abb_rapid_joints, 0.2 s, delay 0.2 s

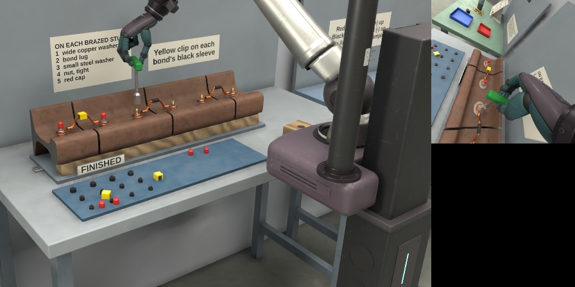R joints -19 49 -24 56 56 69 -82, 682 189 1066, 0 -1 -100, 34 94 -1, 14, tips 13 33 123, 23 61 125, 5 62 125, -10 43 56, -22 42 51. Torso joints 706. Base. Camera -711 1003 1539, 71 -57 -41, -61 -79 4
MoveAbsJ [-18.6,49.5,-23.8,55.7,55.5,68.9,-82.4], vmax, fine, tool0;
g_MoveTo 13.9;
Set_thumb [13.5,33.0,123.5];
Set_index [23.0,61.3,124.8];
Set_middle [4.8,62.4,124.8];
Set_ring [-10.1,43.2,55.7];
Set_little [-22.1,42.0,50.6];
Set_torso [706.2];
Set_base [0.0,0.0,0.0];

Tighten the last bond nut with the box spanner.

MoveAbsJ [-18.1,50.2,-22.9,55.3,55.7,69.5,-84.2], vmax, fine, tool0;
g_MoveTo 0.0;
Set_thumb [16.2,63.9,109.5];
Set_index [21.3,44.7,117.8];
Set_middle [4.9,45.9,116.8];
Set_ring [-10.2,43.4,55.6];
Set_little [-21.7,42.0,50.5];
Set_base [-0.2,0.0,0.0];
